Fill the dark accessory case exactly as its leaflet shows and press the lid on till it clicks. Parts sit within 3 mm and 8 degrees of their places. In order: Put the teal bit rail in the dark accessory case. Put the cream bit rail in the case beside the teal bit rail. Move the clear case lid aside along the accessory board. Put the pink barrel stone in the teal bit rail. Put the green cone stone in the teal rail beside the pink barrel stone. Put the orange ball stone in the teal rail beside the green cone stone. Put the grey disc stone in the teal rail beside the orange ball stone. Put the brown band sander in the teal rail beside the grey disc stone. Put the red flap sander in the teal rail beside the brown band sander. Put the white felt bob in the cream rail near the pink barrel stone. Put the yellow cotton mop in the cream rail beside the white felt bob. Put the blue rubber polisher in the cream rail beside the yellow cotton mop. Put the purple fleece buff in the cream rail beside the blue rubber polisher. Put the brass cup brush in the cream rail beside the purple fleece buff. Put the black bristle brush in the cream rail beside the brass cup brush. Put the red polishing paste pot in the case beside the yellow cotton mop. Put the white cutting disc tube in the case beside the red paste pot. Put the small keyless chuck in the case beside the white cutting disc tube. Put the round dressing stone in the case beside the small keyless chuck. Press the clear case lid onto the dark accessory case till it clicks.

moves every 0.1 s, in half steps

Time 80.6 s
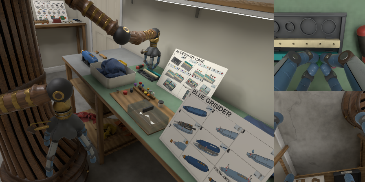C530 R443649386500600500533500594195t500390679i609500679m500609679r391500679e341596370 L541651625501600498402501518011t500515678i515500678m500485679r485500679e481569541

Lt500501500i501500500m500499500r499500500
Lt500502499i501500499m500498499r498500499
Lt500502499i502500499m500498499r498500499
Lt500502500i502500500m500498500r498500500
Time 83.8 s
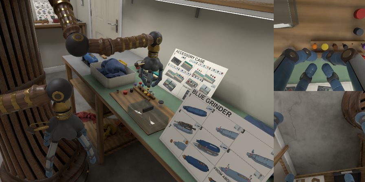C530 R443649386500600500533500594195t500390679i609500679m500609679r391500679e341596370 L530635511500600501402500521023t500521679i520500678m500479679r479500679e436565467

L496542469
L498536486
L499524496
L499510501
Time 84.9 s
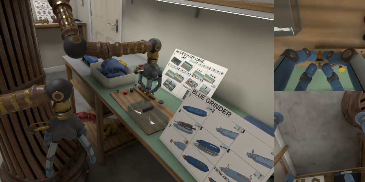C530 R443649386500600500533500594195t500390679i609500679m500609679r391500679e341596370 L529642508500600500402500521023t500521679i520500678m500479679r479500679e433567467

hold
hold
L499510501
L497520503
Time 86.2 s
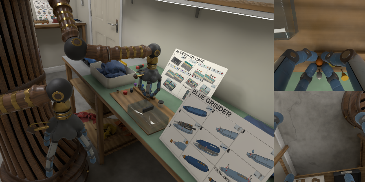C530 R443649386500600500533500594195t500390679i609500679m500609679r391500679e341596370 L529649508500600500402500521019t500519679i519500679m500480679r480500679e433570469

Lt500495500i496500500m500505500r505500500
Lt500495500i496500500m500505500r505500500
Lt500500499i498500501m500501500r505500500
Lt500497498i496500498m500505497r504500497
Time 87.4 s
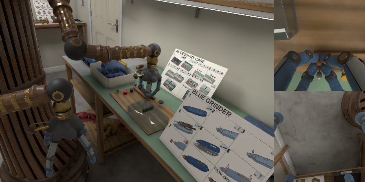C530 R443649386500600500533500594195t500390679i609500679m500609679r391500679e341596370 L529649508500600500402500521010t500514678i515500678m500484679r485500678e433570469

L498460504e509480489
L499444517e515480492
L501438534e523482498
L504440561e535484509
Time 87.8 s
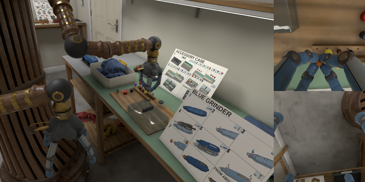C530 R443649386500600500533500594195t500390679i609500679m500609679r391500679e341596370 L529638511500600500402500521010t500514678i515500678m500484679r485500678e435566467

L507448583e548488521
L509460600e555494531
L510470607e557500540
L511476608m500512493r510499495e558500547
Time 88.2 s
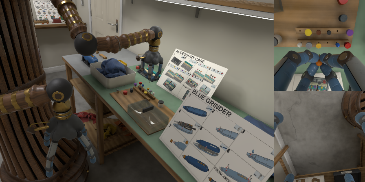C530 R443649386500600500533500594195t500390679i609500679m500609679r391500679e341596370 L532629532500600500402500521010t500514678i515500678m500484679r485500678e446565473

L511484608e560500551
L513488610500498500500e561500556
L513492610e561502561
L516496610e558500564
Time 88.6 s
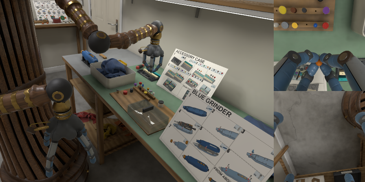C530 R443649386500600500533500594195t500390679i609500679m500609679r391500679e341596370 L535626555500600499402500521010t500514678i515500678m500484678r485500678e459565485

L516500610501498499500e554500569
L516502610e551498572
L516508610e550498576
L516510607e548498580
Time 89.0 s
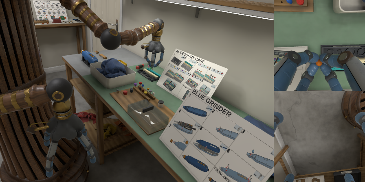C530 R443649386500600500533500594195t500390679i609500679m500609679r391500679e341596370 L539627579500600500402500520010t500514678i515500678m500484678r485500678e471564501

L516512607501498499500e543496580
L514518606e540496583
L513522604e534496585
L512526594e527498581
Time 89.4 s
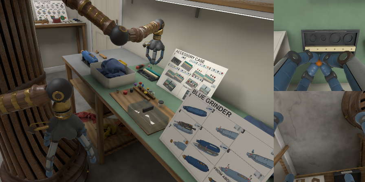C530 R443649386500600500533500594195t500390679i609500679m500609679r391500679e341596370 L542631602499600500402499519010t500514678i515500678m500484678r485500678e480563520

L511532581e520500573
L508538563
L506538546
L503536524
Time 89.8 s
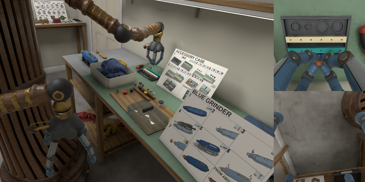C530 R443649386500600500533500594195t500390679i609500679m500609679r391500679e341596370 L545639617499600500402499519010t500514678i515500678m500484678r485500678e483564534

L500532508
L499518501
hold
hold
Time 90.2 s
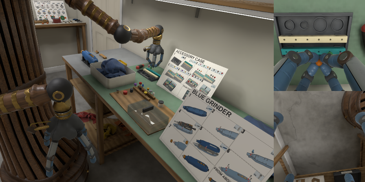C530 R443649386500600500533500594195t500390679i609500679m500609679r391500679e341596370 L545644619500600500402500519010t500514678i515500678m500484678r485500678e482565536

hold
hold
hold
L497498497
hold
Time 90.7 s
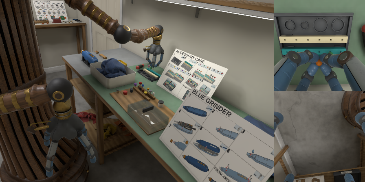C530 R443649386500600500533500594195t500390679i609500679m500609679r391500679e341596370 L545644618500600500402500519010t500514678i515500678m500484678r485500678e482566536

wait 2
L497500500
L497504500
L497506500
L497508500
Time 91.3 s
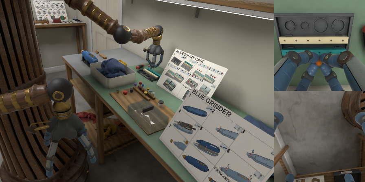C530 R443649386500600500533500594195t500390679i609500679m500609679r391500679e341596370 L545644618500600500402500519010t500514678i515500678m500484678r485500678e482566536

L497508500
L497508500
L499508501
L497508503
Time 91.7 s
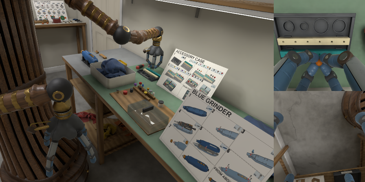C530 R443649386500600500533500594195t500390679i609500679m500609679r391500679e341596370 L545647618500600500402500519010t500514678i515500678m500484678r485500678e481567536

L496508501
L497508500t500493497i488499494m501512494
L499506499
L499506499
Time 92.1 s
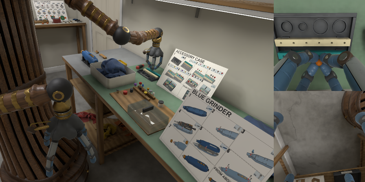C530 R443649386500600500533500594195t500390679i609500679m500609679r391500679e341596370 L545649618500600500402500519010t500514679i515500678m500484679r485500678e481568537

L499506499
hold
hold
hold
Lt500497498i494500496m500506496r505499497
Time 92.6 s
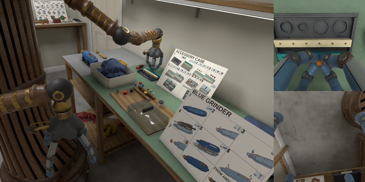C530 R443649386500600500533500594195t500390679i609500679m500609679r391500679e341596370 L545650618500600500402500519010t500514679i515500678m500484679r485500678e481568537

Lt500500499i499500500m500501500r501500500
Lt500501500i501500500m500499500r499500500
Lt500502500i502500500m500498500r498500500
Lt500502500i502500499m500498499r498500499
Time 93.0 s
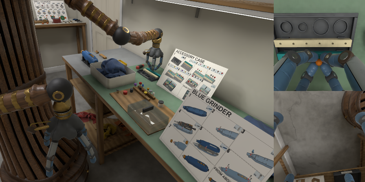C530 R443649386500600500533500594195t500390679i609500679m500609679r391500679e341596370 L545650618500600500402500519015t500516679i518500679m500482679r483500679e481568537

Lt500503500i503500500m500497500r497500500
Li503500500r497500500
Lt500503500i501500500m500499500
L499494501t500504500i503500500m500497500r496500500
L499490501e507490499
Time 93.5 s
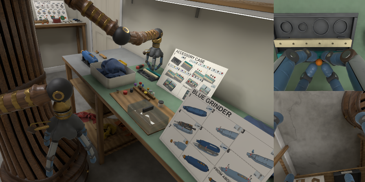C530 R443649386500600500533500594195t500390679i609500679m500609679r391500679e341596370 L545650618500600500402500519021t500520679i520500678m500479679r480500678e481568537

L497478500m500498500
L497464497
L495454486t500501500i502500500m500499500r499500500
L493446466
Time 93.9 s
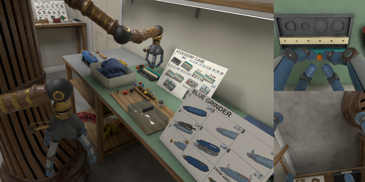C530 R443649386500600500533500594195t500390679i609500679m500609679r391500679e341596370 L545643617500600500402500519025t500523679i523500679m500477679r477500678e482566534

L493446442t500501500
L490450420e490490429
L488456406e483490418
L488464400e476494419
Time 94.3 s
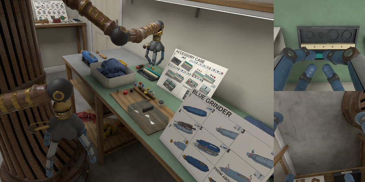C530 R443649386500600500533500594195t500390679i609500679m500609679r391500679e341596370 L543632601501600501402501519027t500523679i524500679m500477679r477500678e479564518

L487472399500502503500e469498423
L487476396e466498426
L487480396e464498427
L487484396e462498431
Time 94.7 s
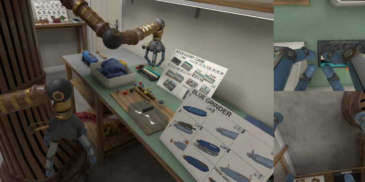C530 R443649386500600500533500594195t500390679i609500679m500609679r391500679e341596370 L541627581500600501402500520027t500523679i524500679m500477679r477500678e471564500

L487488396499502501500e460496434
L487494396e457496437
L487502396e455498441
L487506399e453498445
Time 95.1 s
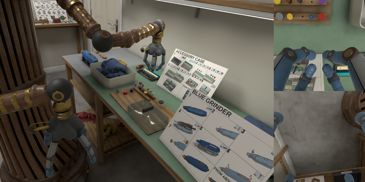C530 R443649386500600500533500594195t500390679i609500679m500609679r391500679e341596370 L538625555500600501402500521027t500523679i524500679m500477679r477500678e460564485

L487512399e453500451
L488518400e453500456
L489524407497502500500e455502462
L490530417e460504471
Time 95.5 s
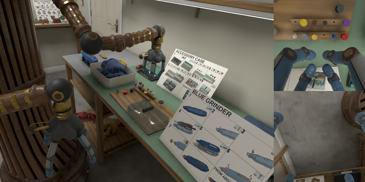C530 R443649386500600500533500594195t500390679i609500679m500609679r391500679e341596370 L536628535500600501402500521027t500523679i524500679m500477679r477500678e448565475

L491536433e468506480
L494540452
L496540471
L498534489
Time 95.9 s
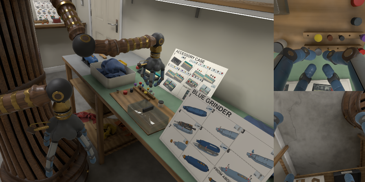C530 R443649386500600500533500594195t500390679i609500679m500609679r391500679e341596370 L534638521500600500402500521027t500523679i524500679m500477679r477500678e442567472

L499524499
hold
L499500501500500500500
hold
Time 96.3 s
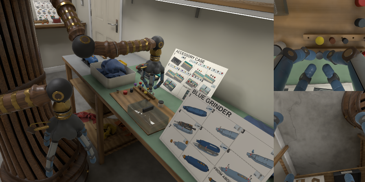C530 R443649386500600500533500594195t500390679i609500679m500609679r391500679e341596370 L534641520500600500402500521027t500523679i524500679m500477679r477500678e441568473

hold
hold
L498500504
L500500506
L500500506
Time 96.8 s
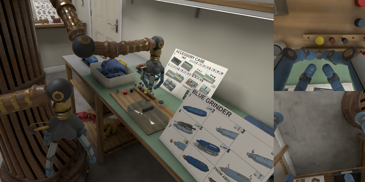C530 R443649386500600500533500594195t500390679i609500679m500609679r391500679e341596370 L534641520500600500402500521027t500523679i524500679m500477679r477500678e441568473

hold
hold
L497510503
L497522503
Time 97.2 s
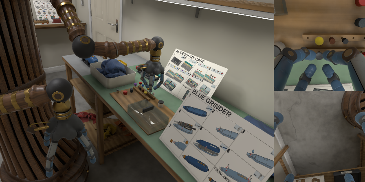C530 R443649386500600500533500594195t500390679i609500679m500609679r391500679e341596370 L534643520500600500402500521027t500523679i524500679m500477679r477500678e441569473

L500526503
L500524503
L499520501e503502503
L497516503
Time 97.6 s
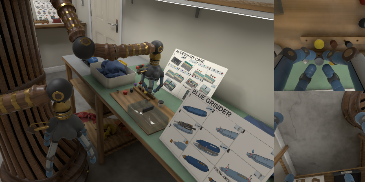C530 R443649386500600500533500594195t500390679i609500679m500609679r391500679e341596370 L534648520500600500402500521027t500523679i524500679m500477679r477500678e441570474

hold
hold
Lt500497500i498500500m500503500r502500500
Lt500495500i496500500m500505500r504500500
Lt500495500i496500500m500505500
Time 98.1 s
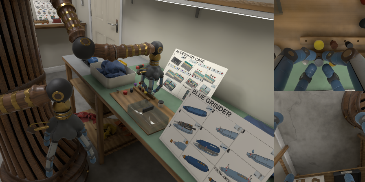C530 R443649386500600500533500594195t500390679i609500679m500609679r391500679e341596370 L534649520500600500402500521022t500521679i523500679m500479679r478500679e441571474

Lt500495500i495500500m500505500r504500500
Lt500499500i495500500m500501500r504500500
Li495500500r505500500
Lt500497499i498500499m500505498r502500499
Lt500493497i494500496m500509496r506500496
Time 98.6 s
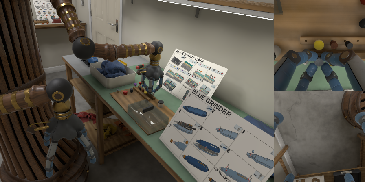C530 R443649386500600500533500594195t500390679i609500679m500609679r391500679e341596370 L534649520500600500402500521018t500519679i519500680m500480680r482500680e441571474

Lt500491495i489500493m500513493r510500493
Lt500491495i488500493m500514493r511500494
hold
hold
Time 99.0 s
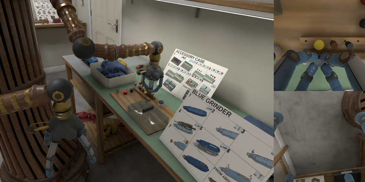C530 R443649386500600500533500594195t500390679i609500679m500609679r391500679e341596370 L534649520500600500402500521016t500517679i518500678m500482679r482500678e441571474

L499480501
L500460503
L502448514
L504444529e524478500
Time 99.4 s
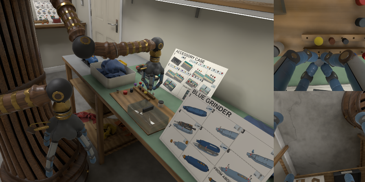C530 R443649386500600500533500594195t500390679i609500679m500609679r391500679e341596370 L534642521500600500402500521016t500517679i518500678m500482679r482500678e442569473

L507446553e536480510
L509454576e546486524
L511464593e552492537
L512472600e556494544
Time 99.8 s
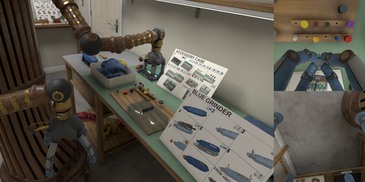C530 R443649386500600500533500594195t500390679i609500679m500609679r391500679e341596370 L536631536500600500402500521016t500517679i518500678m500482679r482500678e451565477

L513480604500498500500e557496551
L512486603e555498555
L510488604e552498558
L512490605e551496562
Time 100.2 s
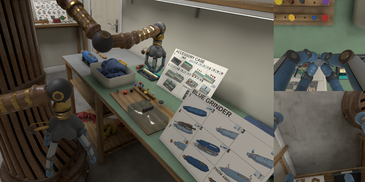C530 R443649386500600500533500594195t500390679i609500679m500609679r391500679e341596370 L539628559500600500402500521016t500517679i518500678m500482679r482500678e463565489

L510492607500498500500e549496566
L509496605e547496568
L513502604e544496570
L514508603501498499500e541494576
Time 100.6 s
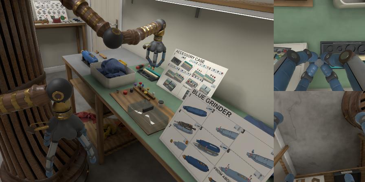C530 R443649386500600500533500594195t500390679i609500679m500609679r391500679e341596370 L542627582499600499402499520016t500517679i518500678m500482679r482500678e474563505

L517516600e538494578
L520522597e534496580
L520528587e527498575
L517532573e521498568
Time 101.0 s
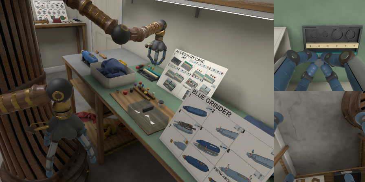C530 R443649386500600500533500594195t500390679i609500679m500609679r391500679e341596370 L547632603499600500402499519016t500517679i518500678m500482679r482500678e482562522

L514536555
L509538537
L505536520
L501530507
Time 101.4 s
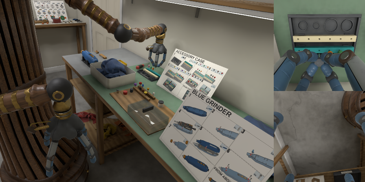C530 R443649386500600500533500594195t500390679i609500679m500609679r391500679e341596370 L549641612499600500402499519016t500517679i518500678m500482679r482500678e483563533

L499516501
hold
hold
L497498500
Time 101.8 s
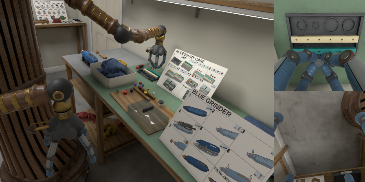C530 R443649386500600500533500594195t500390679i609500679m500609679r391500679e341596370 L549643612499600500402499519016t500517679i518500678m500482679r482500678e483564533

hold
hold
L499498499
hold
hold
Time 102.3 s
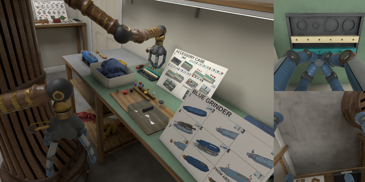C530 R443649386500600500533500594195t500390679i609500679m500609679r391500679e341596370 L549643612500600500402500519016t500517679i518500678m500482679r482500678e483564533

L497496500
hold
hold
L497500500
L499504501
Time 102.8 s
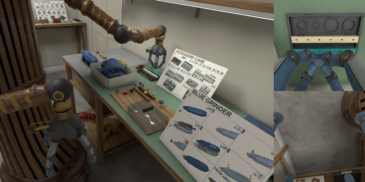C530 R443649386500600500533500594195t500390679i609500679m500609679r391500679e341596370 L549643612500600500402500519016t500517679i518500678m500482679r482500678e482564533

L499508501
L499508501
L499508499
L499508499
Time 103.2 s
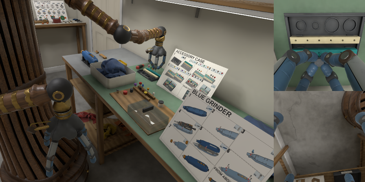C530 R443649386500600500533500594195t500390679i609500679m500609679r391500679e341596370 L549645612499600500402499519016t500517679i518500678m500482679r482500678e482565533

L497508500
L499508501
L499508501
L497508500
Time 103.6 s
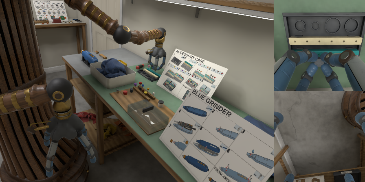C530 R443649386500600500533500594195t500390679i609500679m500609679r391500679e341596370 L549647612499600500402499519016t500517679i518500678m500482679r482500678e482566534

L497508500
L499508499
L497506500
hold
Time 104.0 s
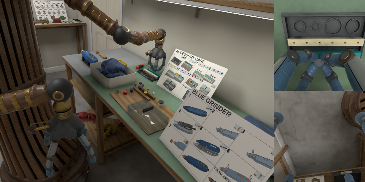C530 R443649386500600500533500594195t500390679i609500679m500609679r391500679e341596370 L549649612499600500402499519016t500517679i518500678m500482679r482500678e481567534

hold
hold
Lt500496498i495500497m501507496r506500497
Lt500499500i499500500m500501500r501500500
Lt500501500i501500500m500499500r499500500
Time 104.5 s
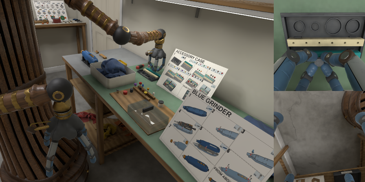C530 R443649386500600500533500594195t500390679i609500679m500609679r391500679e341596370 L549649612500600500402500519018t500518679i519500679m500481680r482500679e481567534

Lt500502500i501500500m500498500r498500500
Lt500502499i502500499m500498499r498500499
Lt500503499i503500499m500497499r497500499
Lr497500500
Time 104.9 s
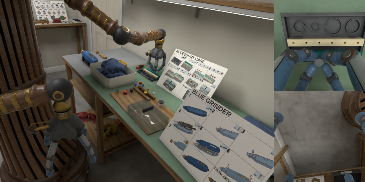C530 R443649386500600500533500594195t500390679i609500679m500609679r391500679e341596370 L549650612500600500402500519023t500521678i521500678m500478679r479500678e481567534

Lt500502500i501500500r498500500
L500494500t500504501i503500501m500497501r497500501
L500490500m500497501r497500501
L497478500m500498500e507486496
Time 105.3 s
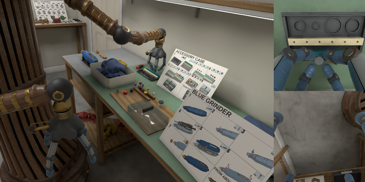C530 R443649386500600500533500594195t500390679i609500679m500609679r391500679e341596370 L549648612499600500402499519030t500525679i524500679m500475679r476500679e481567534

L496466498
L495454486t500497499i499500500m500502499r502500500
L489448470t500495498i495500498m500506498r505500498
L481446449t500497500i498500500m500502500r502500500
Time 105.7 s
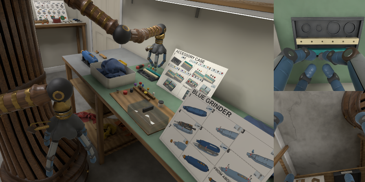C530 R443649386500600500533500594195t500390679i609500679m500609679r391500679e341596370 L548640609500600500402500519026t500523678i523500678m500477678r477500679e482564529

L475452428t500499500i499500500m500501500r502500500e484496428
L471460413t500497499i495500498m500504498r505500498e477498418
L469468406t500499500i501500500m499500500r501500500e469502418
L468474405t500497499i496500498m500504498r503500498e462506422
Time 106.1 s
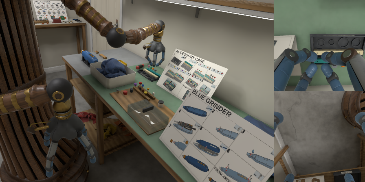C530 R443649386500600500533500594195t500390679i609500679m500609679r391500679e341596370 L542630588501600500402500519020t500520678i520500677m500480677r481500678e476564511

L467478403499502501500t500501501i501500502m500499502r499500502e459504424
L467482403t500499500i499500500m500501500r501500500e456504427
L467484403t500496499i495500498m500505498r505500498e453502430
L468490402t500501501i500500501m500500501r499500501e450502432
